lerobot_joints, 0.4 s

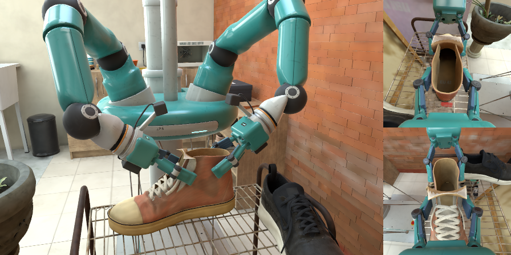R joints 8 62 80 43 57 48, 555 -49 786, -7 83 -56, 100 9 0, 65. L joints 4 57 94 56 43 43, 548 16 791, 7 -81 -58, -100 -9 0, 61. Torso joints 492. Camera 1148 -162 1057, -94 21 -28, 22 98 -1
{"right_j1.pos": 8.2, "right_j2.pos": 61.5, "right_j3.pos": 80.3, "right_j4.pos": 42.6, "right_j5.pos": 57.3, "right_j6.pos": 47.7, "right_grip.pos": 68, "left_j1.pos": 4.2, "left_j2.pos": 56.7, "left_j3.pos": 93.6, "left_j4.pos": 56.0, "left_j5.pos": 42.9, "left_j6.pos": 43.4, "left_grip.pos": 64, "t1.pos": 492.0}

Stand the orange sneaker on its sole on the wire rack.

{"right_j1.pos": 8.0, "right_j2.pos": 61.8, "right_j3.pos": 79.8, "right_j4.pos": 41.9, "right_j5.pos": 57.8, "right_j6.pos": 48.2, "right_grip.pos": 100, "left_j1.pos": 4.1, "left_j2.pos": 56.8, "left_j3.pos": 93.5, "left_j4.pos": 56.1, "left_j5.pos": 42.8, "left_j6.pos": 43.4, "left_grip.pos": 100, "t1.pos": 491.9}
